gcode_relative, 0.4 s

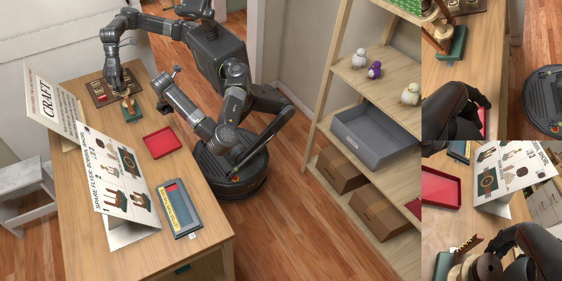R 498 -97 991, -1 -1 -100, 52 85 -1, 35, tips 14 22 124, 24 72 126, 6 72 125, -10 40 62, -21 40 56. L 339 164 949, -40 23 -89, -37 85 38, 52, tips 15 -1 125, 15 -92 126, 6 -44 74, -10 -41 66, -21 -39 59. Base. Camera 631 1116 1852, -27 -60 -75, -87 49 -8

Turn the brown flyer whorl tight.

T1 G91 G1 X-0.4 Y-0.1 Z-0.6 A-0.1 B0.2 C-43.4 S21.0
T1 M100 (thumb) -0.4 -13.1 5.1
T1 M100 (index) 1.1 7.2 2.8
T1 M100 (middle) -0.2 5.8 2.8
T1 M100 (ring) 0.1 0.4 -2.9
T1 M100 (little) -0.6 0.2 -2.5
T2 G91 G1 X0.0 Y0.0 Z0.0 A0.0 B0.0 C0.0 S52.3
